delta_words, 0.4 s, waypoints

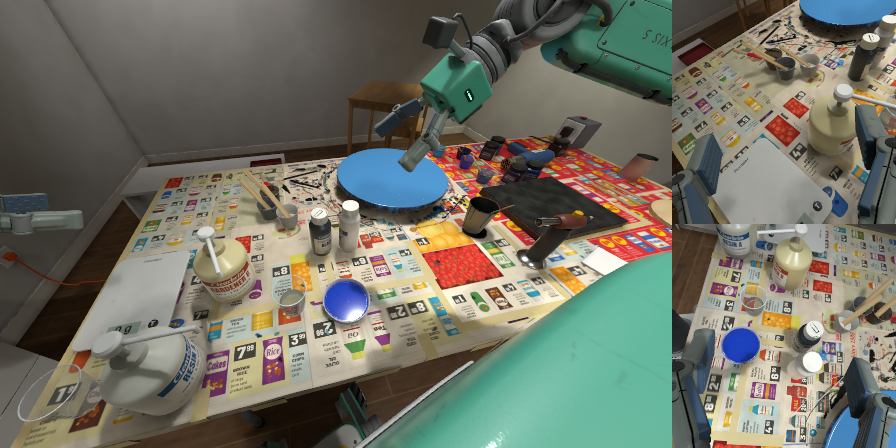R 87 159 339, -69 71 -12, -17 0 99, 100. L -388 207 241, 43 52 74, 89 -10 -45, 102. Base. Head -29 44. Camera 484, 0 70 72, 100 0 0

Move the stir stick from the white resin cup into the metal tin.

R left 80 down 36 away 54 tipnear 1 cw 13 tipright 8 close 17 L right 75 down 20 away 63 tipnear 2 ccw 8 tipleft 4 close 13 B500500500
